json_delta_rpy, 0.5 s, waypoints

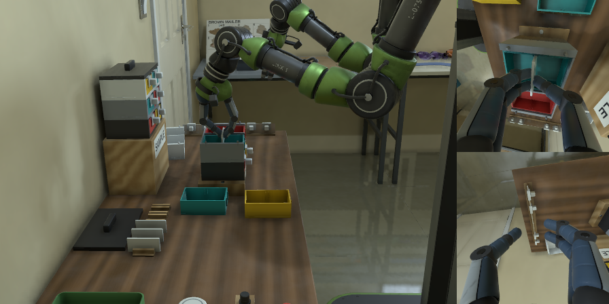R 411 -426 216, 25 0 -97, 2 100 1, 36, tips 0 -27 146, 12 26 146, -12 26 146. L 533 -9 152, -15 -12 -98, 99 -3 -14, 0, tips 0 7 143, 12 -7 145, -12 -7 146. Base. Camera 440 1188 542, 6 -94 -35, -100 -6 -3

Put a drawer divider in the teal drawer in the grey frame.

{"right": {"position": {"x": -0.2, "y": -0.1, "z": 0.1}, "grip": 0.28, "thumb": {"thumb_x": 0.0, "thumb_y": -0.1, "thumb_z": 0.0}, "index": {"index_x": 0.0, "index_y": -0.2, "index_z": 0.2}, "middle": {"middle_x": 0.0, "middle_y": -0.3, "middle_z": -0.1}}, "left": {"position": {"x": -0.5, "y": -0.2, "z": -15.4}, "rotation": {"roll": 0.0, "pitch": -0.1, "yaw": 0.0}, "thumb": {"thumb_x": 0.0, "thumb_y": -26.0, "thumb_z": -16.0}, "index": {"index_x": 0.0, "index_y": 23.0, "index_z": -13.6}, "middle": {"middle_x": 0.0, "middle_y": 24.9, "middle_z": -14.0}}, "base": {"forward": 0.0, "left": -0.1, "turn_left": 0.0}}
